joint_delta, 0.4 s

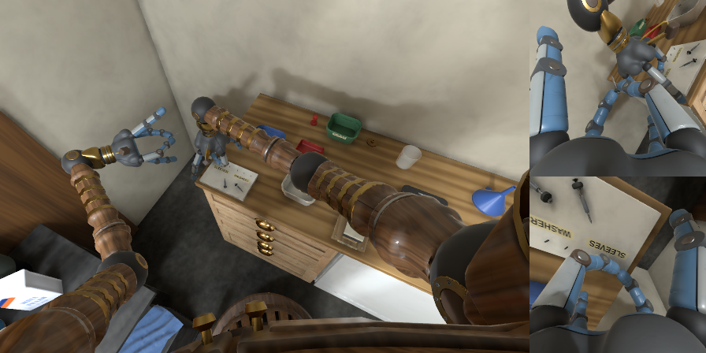R joints 0 44 -50 56 32 -89 11, 745 40 27, -1 0 -100, 88 48 -1, 1, tips 0 -10 163, 116 0 177, 0 11 163, -116 0 177. L joints 9 24 16 70 74 -98 1, 758 186 194, 28 -94 -16, -96 -29 0, 6, tips 0 13 178, 126 0 173, 0 -13 178, -115 0 177. Torso joints 579. Base. Head -13 58. Camera 106 -13 910, 51 -12 -85, -22 -98 0

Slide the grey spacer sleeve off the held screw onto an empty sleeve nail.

R500500500500500500500506t500496500i501500500m500504500r500500500 L500500500500500500500494t500487493i503500498m500517490r500500500 E500500
